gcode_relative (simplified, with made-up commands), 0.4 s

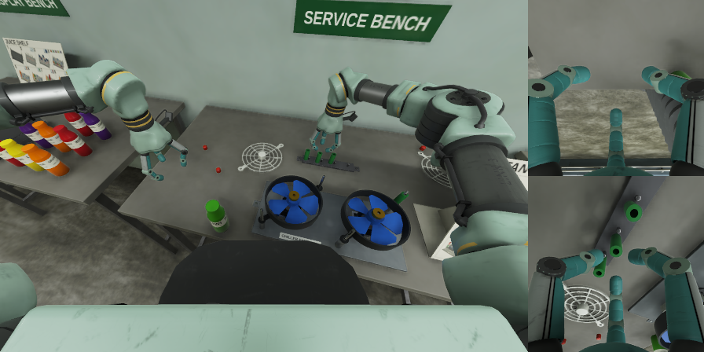R 633 -233 101, 0 0 -100, -97 24 0, 35, tips 0 -26 146, 22 13 146, -22 13 146. L 462 296 175, 0 0 -100, 26 -97 0, 70, tips 0 43 146, 37 -21 146, -38 -21 147. Base. Head 0 52. Camera 103 1 583, 62 0 -79, 0 -100 0

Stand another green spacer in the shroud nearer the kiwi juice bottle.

T1 G91 G1 X0.2 Y-1.6 Z-20.0
T2 G91 G1 X0.0 Y0.3 Z-0.1
